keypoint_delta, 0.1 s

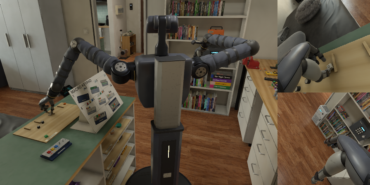R 458 425 1522, 0 100 0, -14 0 99, 96, tips 15 -12 123, 21 106 124, 4 106 125, -13 107 122, -28 104 102. L -643 673 1201, 0 100 0, 99 0 -12, 12, tips 15 -28 124, 16 -66 125, 7 -43 74, -10 -40 66, -21 -39 59. Base. Camera 714, -1 41 91, 100 2 0

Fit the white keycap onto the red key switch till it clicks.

R500500500 L501510500496501504505501497t500500500i500501500m500500500r500500500l500500500 B500500500
